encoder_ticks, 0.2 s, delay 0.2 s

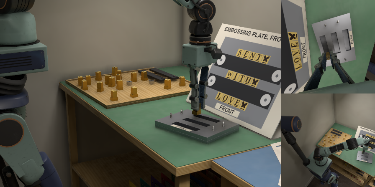R joints 59 59 35 83 -39 51 -119, 486 -347 66, -1 1 -100, -96 -28 1, 15. Torso joints 412. Base. Camera -292 -1476 498, 44 85 -28, 89 -46 -2
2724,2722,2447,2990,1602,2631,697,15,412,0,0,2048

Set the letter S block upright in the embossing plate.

2717,2729,2442,2993,1599,2621,705,0,412,0,0,2048
